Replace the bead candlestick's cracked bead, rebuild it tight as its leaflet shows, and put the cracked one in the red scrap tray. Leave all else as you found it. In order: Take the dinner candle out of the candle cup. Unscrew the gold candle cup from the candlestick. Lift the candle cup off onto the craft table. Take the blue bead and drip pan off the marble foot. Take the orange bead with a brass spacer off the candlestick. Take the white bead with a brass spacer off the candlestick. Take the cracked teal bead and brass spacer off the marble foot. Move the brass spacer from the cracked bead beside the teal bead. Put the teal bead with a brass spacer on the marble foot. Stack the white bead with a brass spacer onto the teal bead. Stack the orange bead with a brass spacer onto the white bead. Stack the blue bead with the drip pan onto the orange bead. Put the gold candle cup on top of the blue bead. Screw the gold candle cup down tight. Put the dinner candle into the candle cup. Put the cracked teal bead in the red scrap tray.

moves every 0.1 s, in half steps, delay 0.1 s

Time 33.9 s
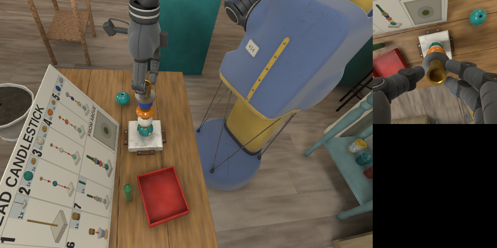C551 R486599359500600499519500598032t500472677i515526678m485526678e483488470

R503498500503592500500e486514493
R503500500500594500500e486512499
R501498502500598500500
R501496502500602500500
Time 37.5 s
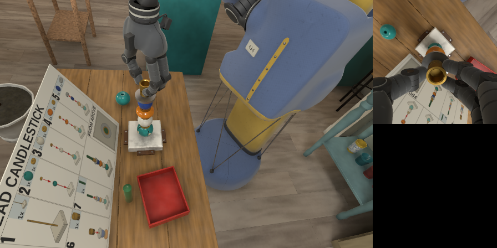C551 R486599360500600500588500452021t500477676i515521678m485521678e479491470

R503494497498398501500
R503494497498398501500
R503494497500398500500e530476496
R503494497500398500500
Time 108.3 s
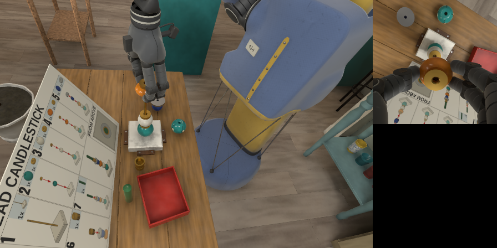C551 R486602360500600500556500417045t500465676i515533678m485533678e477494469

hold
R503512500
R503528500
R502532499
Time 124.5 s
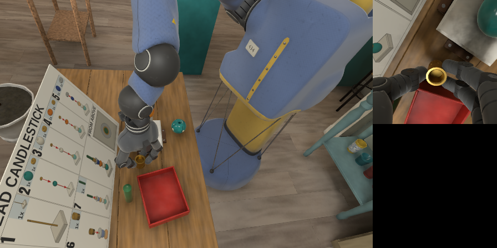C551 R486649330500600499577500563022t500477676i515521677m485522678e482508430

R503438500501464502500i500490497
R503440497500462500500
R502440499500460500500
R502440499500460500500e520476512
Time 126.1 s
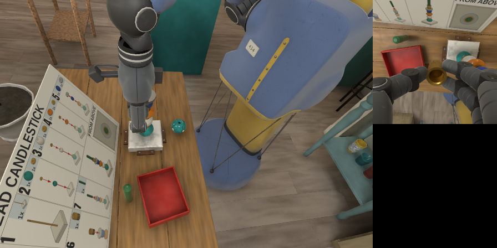C551 R486603335500600500477500597021t500478676i515521678m485522678e501481447

R506468549500462500500e480496545
R505470550501462502500e486494545
R506476552503460500500e488492546
R506480552503460500500e484496547
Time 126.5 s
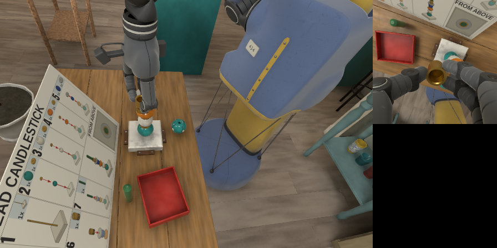C551 R486596345500600499451501587021t500478676i515521678m485522678e499479459

R507482553502462499500e485496548
R506486552500464500500e484500550
R506494545500472500500e475508539
R504504533502482499500e473512524
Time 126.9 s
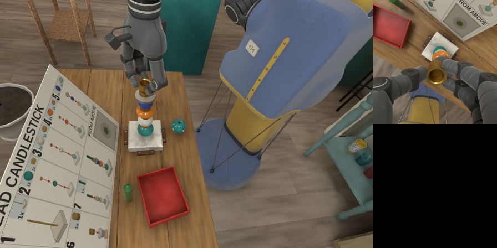C551 R487594357500600499429501571021t500478676i515521678m485522678e495479470

R503506516503490500500e486508509
Re497504500
hold
hold
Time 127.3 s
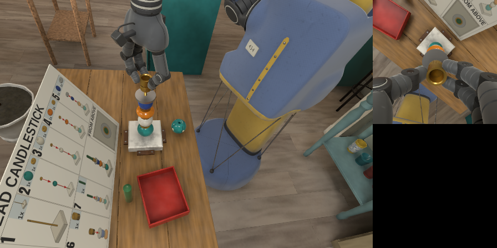C551 R487595360500600500425500566021t500478676i515521678m485522678e493480471

hold
R502500499
R502504496
R503508497
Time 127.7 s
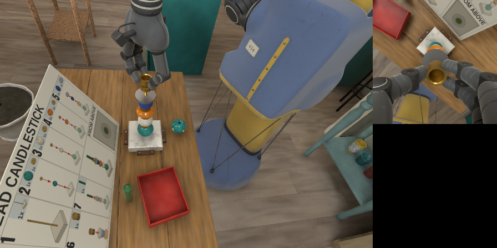C551 R487595360500600500425500566021t500478676i515521678m485522678e493480470

R503508497
R503508500
R503508500
R503508500
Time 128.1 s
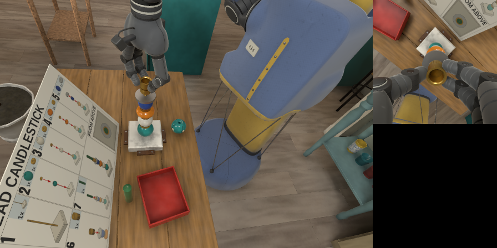C551 R487598359500600500425500566021t500478676i515521678m485522678e492481470

R504508499
hold
hold
hold
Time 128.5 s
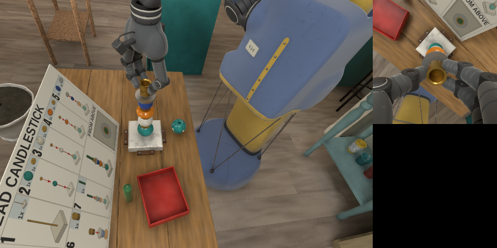C551 R487599359500600500425500566021t500478676i515521678m485522678e491482469

R503498500500542500500
R503500500500582500500e467524501
R502500499500602500500
R503500500500604500500e465528498
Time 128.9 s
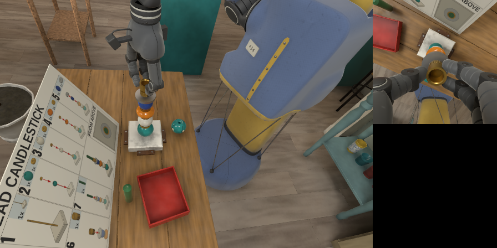C551 R486599359500600500462500593021t500478676i515521677m485522678e487485470

R503500500500606500500
R503500500502604499500e467530498
R503500500502604499500
R503500500502604499500e471528496
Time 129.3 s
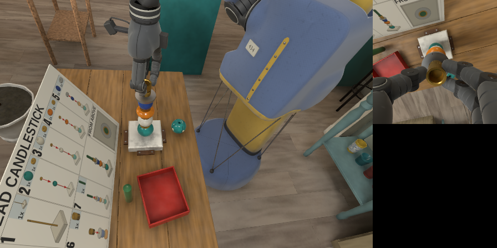C551 R486599359500600500526500596021t500477676i515520677m485522678e482489470

R503500500500604500500
R503500500500604500500
R503500500502604499500e473528496
R503500500502604499500
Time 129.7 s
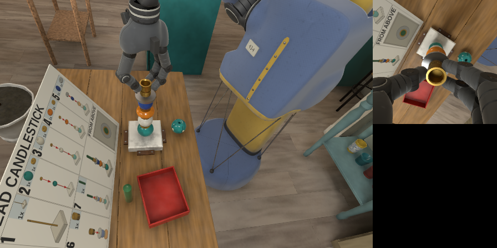C551 R486599360500600499589500545021t500478676i515520677m485522678e475496470

R504500502503604500500
R504500502501604502500e478526495
R506500501500604500500
R506500501500604500500e479524496
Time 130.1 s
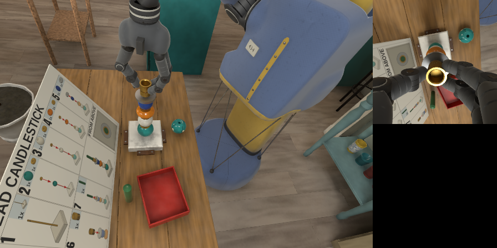C551 R486599360499600500598501482021t500477676i515520677m485522678e472499469

R503500500502604499500
R506500501502600499500e482522494
R504500499500596500500e500500500
R506500501500594500500e507490502
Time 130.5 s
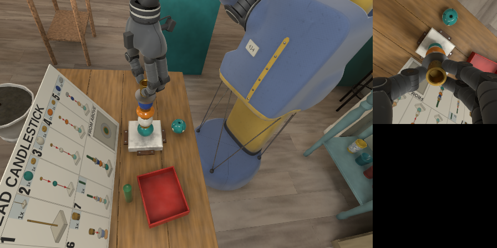C551 R486599360500600500554500416021t500477676i515520677m485521677e469503469

R506500501500596500500
R504500499502600499500e487518497
R504500499502598499500e503498500
R504500499500594500500e508490501
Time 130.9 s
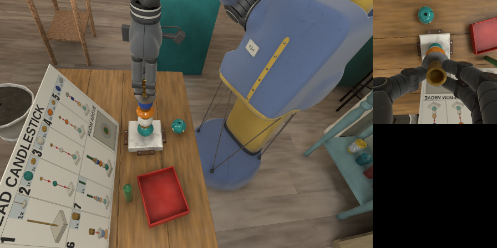C551 R487599360500600500487500401021t500477676i515520677m485521677e469503468

R506500501500594500500
R504500499500598500500e485520497
R504500499500594500500
R504500499500560500500
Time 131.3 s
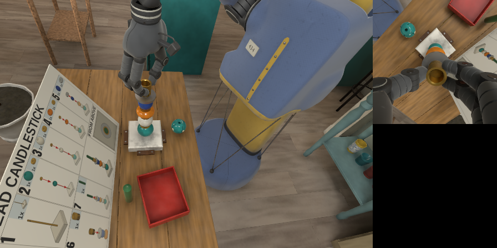C551 R487599360500600500428500431021t500478676i515520677m485522677e468504468

R503500500500524500500
hold
hold
R503498500500500500500
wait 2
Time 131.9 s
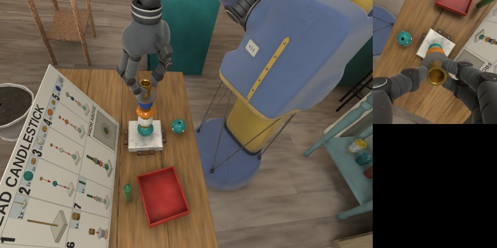C551 R487599360500600499420500440021t500478676i515520677m485522677e467505468

hold
Rt500511496i500492497m500491497e504494499
R504500499502492499500t500505498i500497499m500496499e516480500
R503500500500460500500t500499500i500501500m500501500e525470503
R501500502500426500500t500498500i500502500m500502500
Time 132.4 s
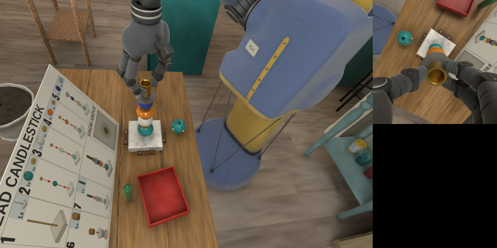C551 R487599360501600500423501436022t500477676i515521678m485522678e468503468

R501500502500408500500t500497500i500503500m500503500e519478505
R500500500500400500500
R502496499498398501500e521478504
R502498499498398501500t500499500i500502500
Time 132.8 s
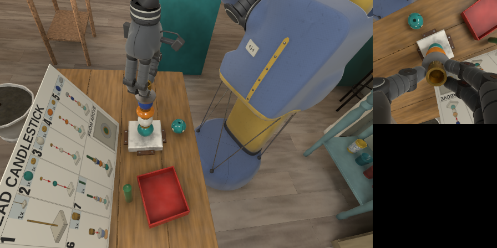C551 R487600360501600501480501402028t500474676i515524678m485525678e473498469

R502496499498398501500m500501500e521478504
R500498500498396501500t500499500
R500496500498398501500e523476502
R502498499500404500500e512490498
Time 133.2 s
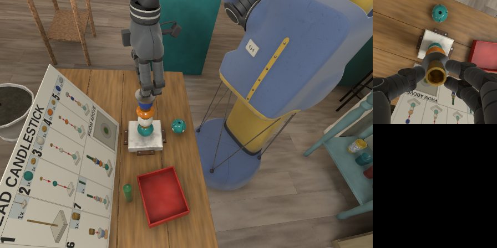C551 R486600360500600500559500419031t500473676i515526678m485526678e479492470

R503498497500408500500
R502498499498406501500
R502496499498402501500
R503496497498398501500e526476497
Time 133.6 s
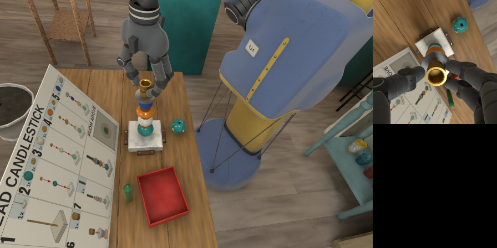C551 R486600360500600500597500474031t500473676i515526678m485526678e482489470

R505498496501398502500
R503496497500398503500
R503498497498396501500e530478499
R503496497497394500500
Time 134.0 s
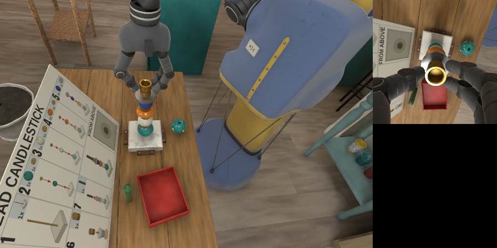C551 R486600359500600500588500547031t500473676i515526678m485526678e489483469

R504498499500394500500
R503496497498392501500e536476494
R505496496498392501500
R507496499498392501500
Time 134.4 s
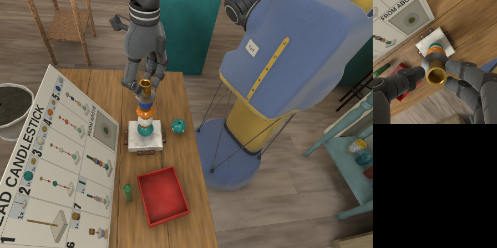C551 R486600359500600500530500595031t500473676i515526678m485526678e497478469

R506498501500392500500e538476492
R503498500500394500500
R506498501498392501500
R506498501498394501500e541480493
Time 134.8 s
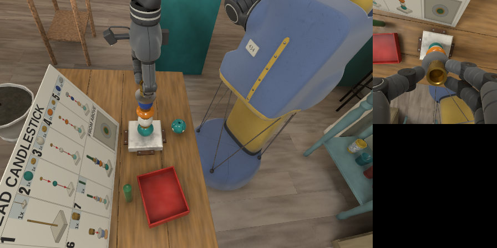C551 R487600359500600500455500589031t500473676i515526678m485526678e506473467

R504496502500394500500
R504496502500392500500
R504496502498392501500t500503500i500496500m500496500e544480487
R504498502498392501500
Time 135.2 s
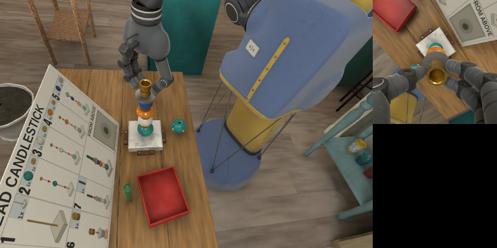C551 R487600360500600500405500532030t500473676i515525678m485525678e516468465

R503496500500412500500t500503501i500496501
R503498500500454500500t500503500i500501500m500501500e505500496
Rt500499500i500499499m500499500
Rt500504498i500495498m500495499e472512507
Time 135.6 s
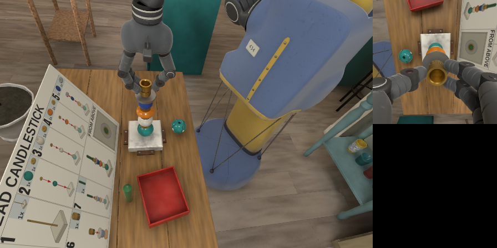C551 R487600360500600500400500493026t500476676i515524678m485524678e520466463

R503498497500522500500t500510496i500491497m500491497e440524513
R503498497500564500500t500513496i500489497m500489497e407542519
R502498499500596500500
R503498497502608499500t500512496i500490497m500489497
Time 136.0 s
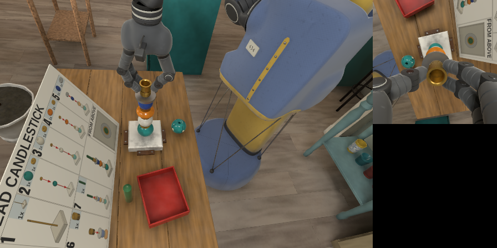C551 R487600360500600500402500521022t500478676i515521677m485522678e509471467

R503498497502608499500
R503498497502608499500e454528501
R502498499500608500500
R502498499501608502500
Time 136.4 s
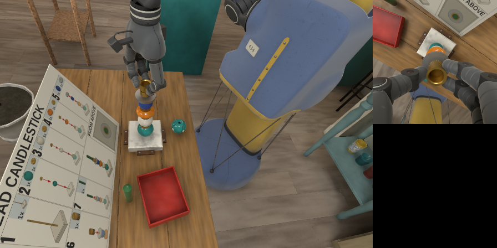C551 R487600359501600499454501589021t500478676i515521677m485522678e496478469

R502500499503608500500e462528498
R502500499502608499500
R503498500500606500500
R503500500500604500500e466528499
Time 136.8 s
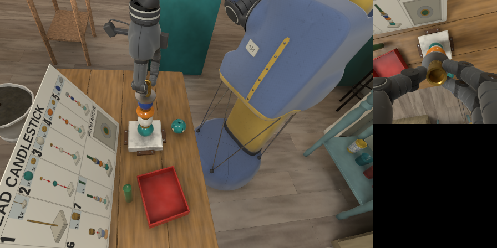C551 R486600359500600499529500596021t500477676i515521677m485522678e488484470

R503500500502604499500
R503498500502602499500
R503500500502602499500e469528497
R503500500501602502500
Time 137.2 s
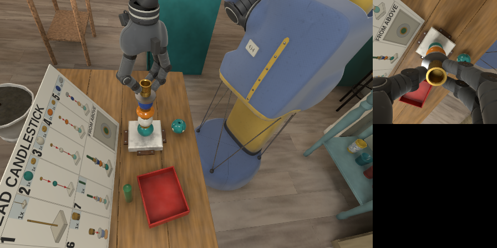C551 R486600359500600499586500550021t500478676i515521677m485522678e482489470

R504500502501602502500
R503500500502602499500e471528496
R503500500502602499500
R506500501502604499500e475526495
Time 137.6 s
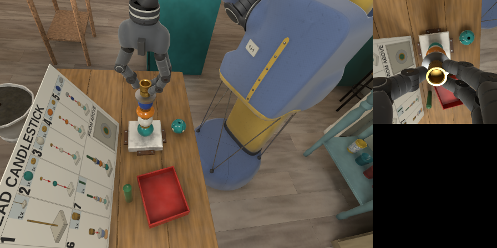C551 R486600360500600500599500488021t500478676i515521677m485522678e478493470

R506500501500602500500
R506500501500602500500e476526496
R506500501502602499500
R506500501502602499500e479524494
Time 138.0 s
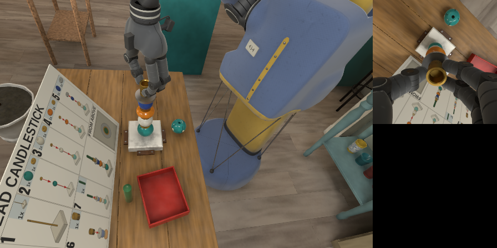C551 R486600360500600500565500424021t500478676i515521677m485522678e473498470

R504500499502602499500
R507500499500602500500e481524495
R504500499500600500500
R506500498500594500500e488518495
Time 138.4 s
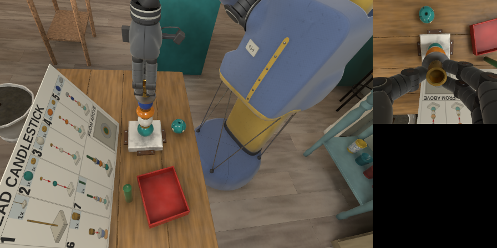C551 R486600360500600500488500401021t500478676i515521677m485522678e468504468

R506500498502592499500e506494498
R506500498502596499500e507492499
R506500498500594500500
R504500499500564500500
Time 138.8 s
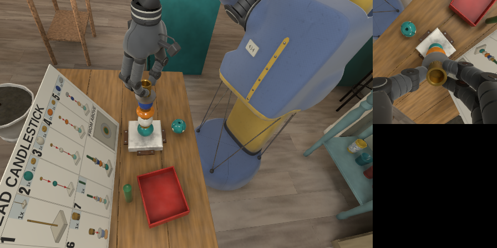C551 R487600360500600500429500430021t500478676i515521677m485522678e468504468

R503500500500528500500
R504500499
hold
Rt500510497i500493498m500491497
Rt500504499i500497499m500497499e506492501
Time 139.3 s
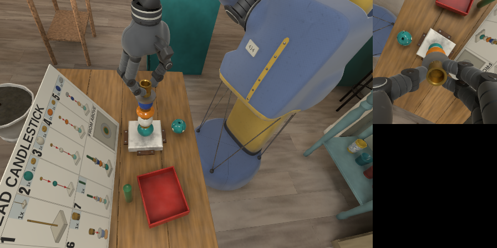C551 R487600360500600500420500440021t500478676i515521677m485522678e467505468

R504500499500494500500t500499500i500501500m500501500e515480503
R503500500500464500500t500498500i500502500m500502500e527468504
R500500500500430500500t500497500i500503500m500503500
R500498500498408501500i500502500m500502500e521476506
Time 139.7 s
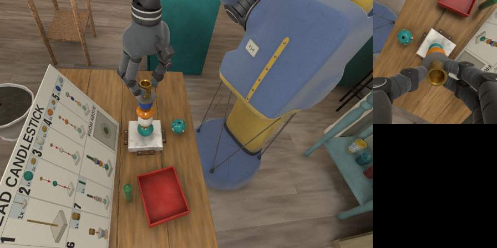C551 R487600360500600500427500432025t500476676i515523678m485524678e471500468

R500498500498400501500
R501496502498398501500m500501500e521476504
R503496500500398500500
R502496499500398500500t500499500i500501500e523478502
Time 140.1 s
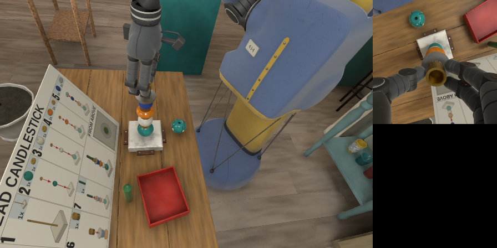C551 R486600360500600500496500400029t500474676i515525678m485526678e477494470

R500498500500404500500
R502498499498408501500t500498500i500501500e508492501
R502498499498406501500
R500498497498402501500
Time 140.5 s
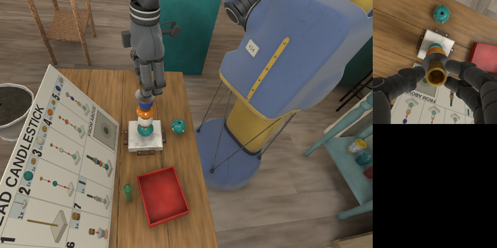C551 R486600360500600500561500421031t500473676i515526678m485526678e480491470

R500496497500400500500i500501500e524480498
R503496497500398500500
R503496497498398501500e529476497
R503498497498398501500
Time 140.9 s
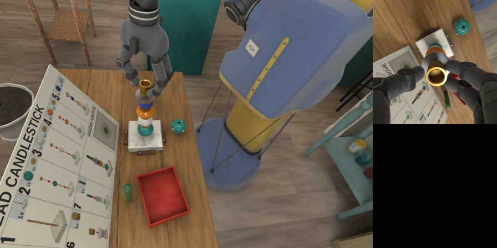C551 R486600360500600500598500482032t500472676i515527678m485526678e486486470

R502498499498398501500
R503498497498396501500e533476496
R505496496498394501500
R506496498498394501500
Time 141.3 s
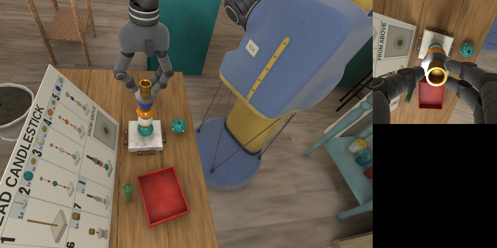C551 R486600359500600500584500554032t500472676i515527678m485526678e493480469

R504496499500392500500e536478494
R504498499500392500500
R504498499498392501500
R504496499498394501500e539476494
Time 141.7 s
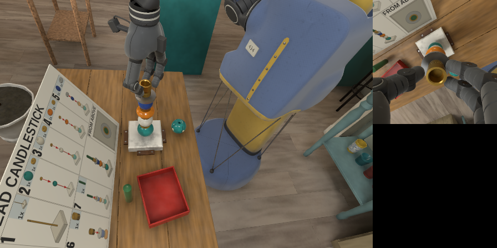C551 R486600359500600500523500597032t500472676i515527678m485526678e501475468

R506496501498394501500
R507496499498394501500
R506498501498392501500e542480489
R503498500500392500500
